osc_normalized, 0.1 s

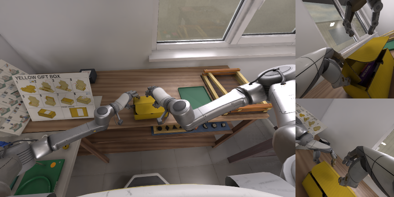R 524 -55 192, 43 21 -88, 79 39 47, 46, tips 14 21 134, 25 82 135, 6 84 135, -11 86 132. L 589 38 99, 41 -47 -78, -64 46 -61, 42, tips 14 -25 134, 25 -84 135, 6 -84 135, -11 -84 132. Base. Camera 128 -5 701, 63 -5 -78, -8 -100 0

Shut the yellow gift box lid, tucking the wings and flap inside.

[-0.001, -0.002, 0.003, 0.000, 0.000, 0.000, -0.03, 0.000, 0.000, 0.000, 0.000, 0.000, 0.000, 0.000, 0.000, 0.000, 0.000, 0.000, 0.000, 0.000, 0.000, 0.000, 0.000, 0.000, 0.000, -0.32, 0.000, 0.007, -0.001, 0.000, 0.000, 0.000, 0.000, 0.000, 0.000, 0.000, 0.000, 0.000, 0.000, 0.000, 0.000]
